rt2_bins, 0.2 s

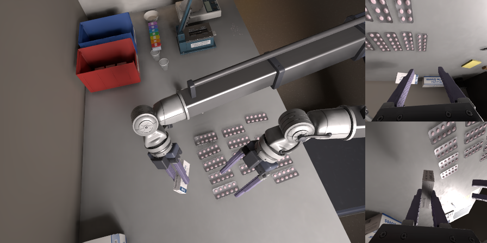R 830 93 92, -21 42 -89, -89 31 35, 21. L 690 136 120, 61 18 -77, -29 96 0, 64. Camera 782 308 790, 1 -51 -86, -98 17 -12

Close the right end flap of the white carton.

0 131 131 127 131 117 153 196 128 128 128 128 128 128 51
